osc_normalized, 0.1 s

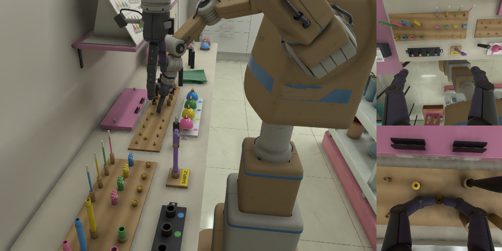R 455 -358 8, 26 0 -97, -1 -100 0, 12, tips 0 -14 130, 0 14 131. L 342 225 409, 0 0 -100, 0 -100 0, 126, tips 0 75 146, 0 -74 147. Base. Camera 216 854 677, 7 -85 -52, -99 -10 3

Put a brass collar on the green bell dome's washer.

[0.000, 0.000, 0.000, 0.000, 0.000, 0.000, 0.88, 0.000, -0.004, -0.006, 0.000, 0.000, 0.000, 0.000, 0.000, 0.000, 0.000, 0.000, 0.000, -1.00, 0.000, 0.000, 0.000, 0.000, 0.000, 0.000, 0.000, 0.000, 0.000]
